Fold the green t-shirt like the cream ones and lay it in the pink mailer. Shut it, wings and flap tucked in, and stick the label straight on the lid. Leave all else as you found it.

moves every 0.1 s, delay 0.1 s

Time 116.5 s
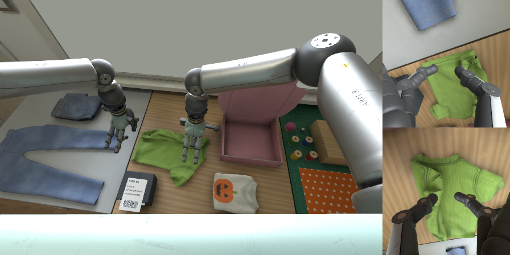C558 R501660338499600491482491402028t500476645i523603629m500522647r477603629e563552323 L431658346497600496553505584028t500524645i523397629m500478647r477405635e387550305 E500557

R494507521500501500500
R497503511
hold
R501499499
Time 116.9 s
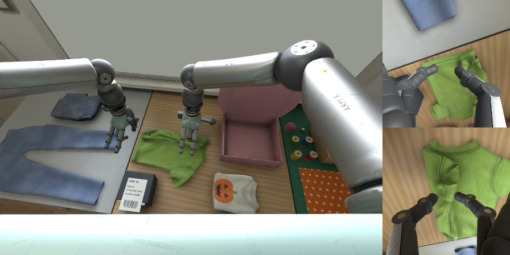C558 R498664347498600490481490402028t500476645i523603629m500522647r477603629e557554323 L431658346497600496553505584028t500524645i523397629m500478647r477405635e387550305 E500557

hold
R501500499t500501500
R501503501499500500500
R500506503
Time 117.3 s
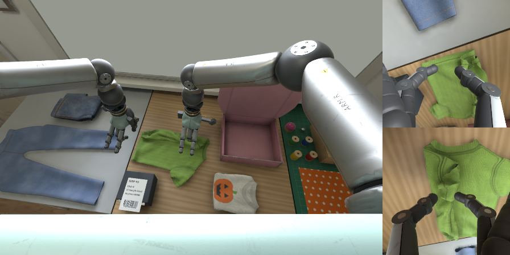C558 R498664347498600491481491402028t500476645i523603629m500522647r477603629e556554323 L431658346497600496553505584028t500524645i523397629m500478647r477405635e387550305 E500557

R500509503
R501510503
R501511503499500501500
R501512502
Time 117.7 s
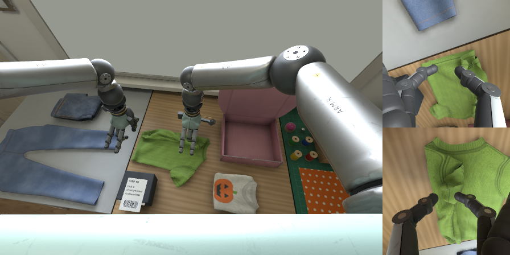C558 R498668348498599490481489402027t500477645i523603629m500522647r477603629e554557322 L431658346497600496553505584028t500524645i523397629m500478647r477405635e387550305 E500557

R501512500
R501511499
R501510499
R501508498t500502500m500497500
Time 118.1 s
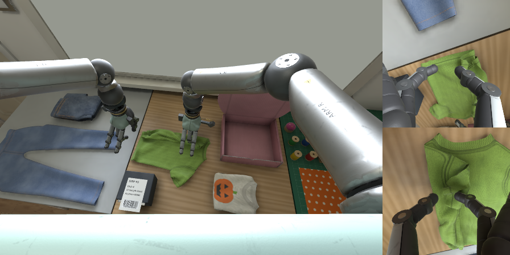C558 R498673349498599488481488403027t500477645i523603629m500522647r477603629e552561322 L431658346497600496553505584028t500524645i523397629m500478647r477405635e387550305 E500557

R501504498t500502499i500499501m500495498r500500501
R501501497t500506498i500497502m500490497r500497503
R500499496t500503500i500499500m500497500r500500501e497497500
Rt500501500m500499500
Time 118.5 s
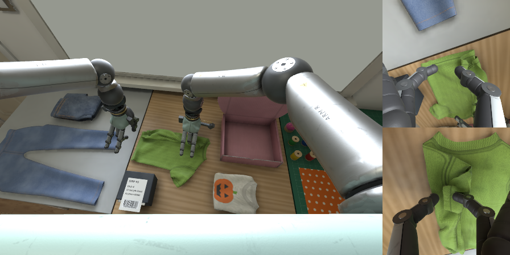C558 R498676349498599488481488403020t500479644i523602630m500517645r477602629e551563321 L431658346497600496553505584028t500524645i523397629m500478647r477405635e387550305 E500557

R500498497t500506499i500498502m500492498r500498502
R501499497t500511496i500497503m500484493r500495505
R501499497t500512496i500494505m500484493r500492506
R501499497t500510497i500494505m500489496r500493506
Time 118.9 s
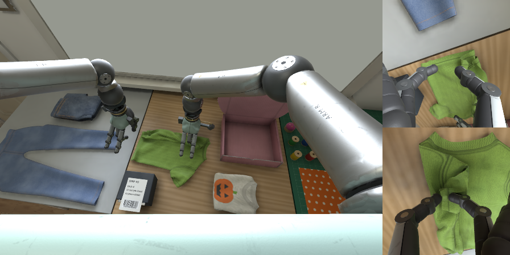C558 R498676348498599488481488403005t500485643i523600631m500508643r477599632e551561321 L431658346497600496553505584028t500524645i523397629m500478647r477405635e387550305 E500557

R501499497i500494505m500491497r500493505
R501499497i500493505r500493504
R500499497t500509497i500493504m500490496r500494504
R500499497i500493504r500493504
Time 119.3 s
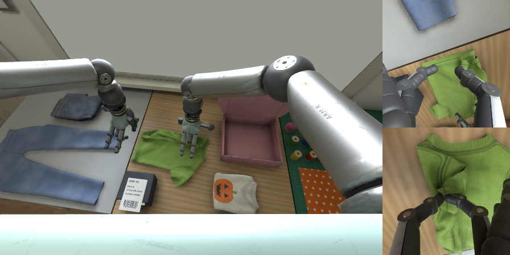C558 R497676347498599489481488403000t500488643i523593637m500505643r477590639e552561321 L431658346497600496553505584028t500524645i523397629m500478647r477405635e387550305 E500557

Ri500493504m500489496r500493504
Rt500509496i500493504m500489495r500495502
Rt500510496i500493504m500488495r500496502
Ri500495503r500497501
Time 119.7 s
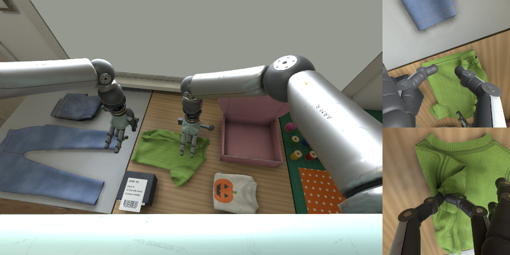C558 R497676346498599489481488403000t500488644i523584642m500505643r477582643e552561321 L431658346497600496553505584028t500524645i523397629m500478647r477405635e387550305 E500557

Ri500496502r500496502
Rr500497501
Ri500499500
Rt500511496i500499500
R501499498
R501495497
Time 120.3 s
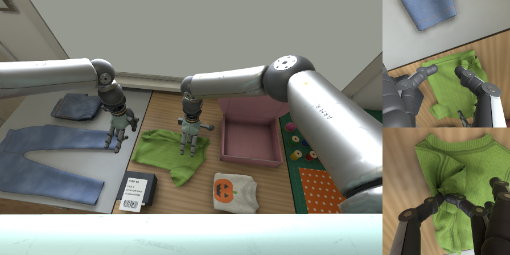C558 R497676346498599488481488403000t500488644i523578645m500505644r477577645e552561321 L431658346497600496553505584028t500524645i523397629m500478647r477405635e387550305 E500557

R501491497m500487494
R500490496t500511495
R500490493
R500491491
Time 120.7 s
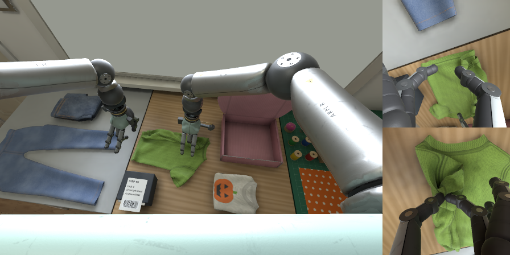C558 R497673346497599489481488403000t500488644i523577645m500505644r477577645e553560322 L431658346497600496553505584028t500524645i523397629m500478647r477405635e387550305 E500557

R500492489
R499494489
R499496490
R500497493
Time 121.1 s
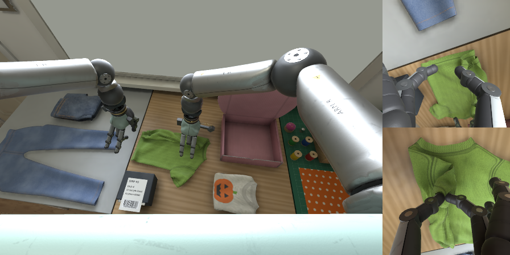C558 R497670342498599489481488403000t500488644i523577645m500505644r477577645e556558322 L431658346497600496553505584028t500524645i523397629m500478647r477405635e387550305 E500557

hold
hold
hold
hold
R500500495
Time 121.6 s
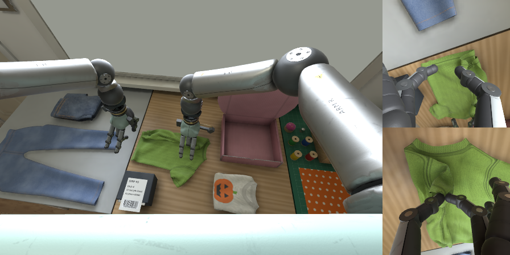C558 R496669340498599489481488403000t500488644i523577645m500505644r477577645e556558322 L431658346497600496553505584028t500524645i523397629m500478647r477405635e387550305 E500557

R499501490
R499502487
R499503486
R499504487
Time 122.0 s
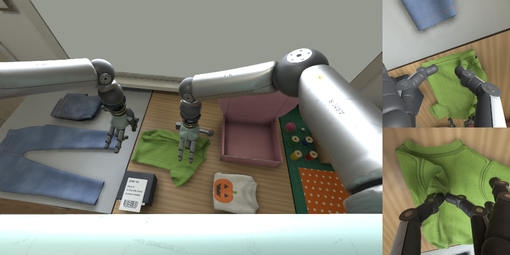C558 R496670336498599489481488403000t500488644i523577645m500505644r477577645e557558322 L431658346497600496553505584028t500524645i523397629m500478647r477405635e387550305 E500557

R499505487
R499506488
R499508489
R500508491
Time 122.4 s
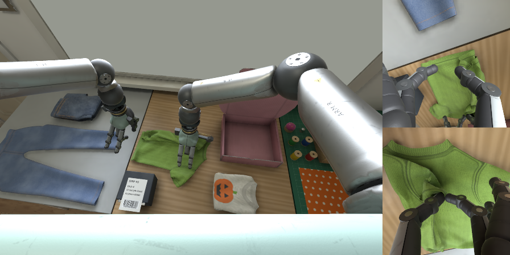C558 R495673331498599489481488403000t500488644i523577645m500505644r477577645e557560322 L431658346497600496553505584028t500524645i523397629m500478647r477405635e387550305 E500557

R500507493
R500504496
hold
hold
